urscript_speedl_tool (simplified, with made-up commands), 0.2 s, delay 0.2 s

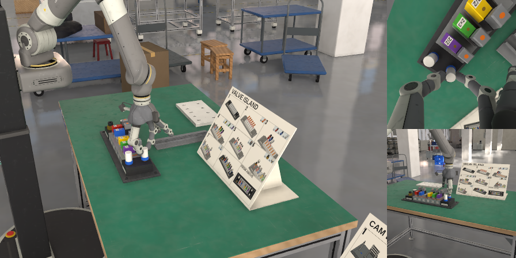R -179 714 1368, 0 100 0, 55 0 84, 22, tips 0 -25 176, 30 124 158, 0 20 177, -30 124 158. Base. Camera 809, 0 42 91, 100 0 0

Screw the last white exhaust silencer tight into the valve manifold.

speedl(in_tool([-0.004, -0.002, 0.002, -0.01, 0.00, 2.19]), a=5)
rq_move(250)
set_thumb([0.000, -0.031, 0.017])
set_index([0.000, -0.022, 0.016])
set_middle([0.000, 0.043, 0.028])
set_ring([0.000, -0.023, 0.017])
set_base([0.000, 0.000, 0.00])
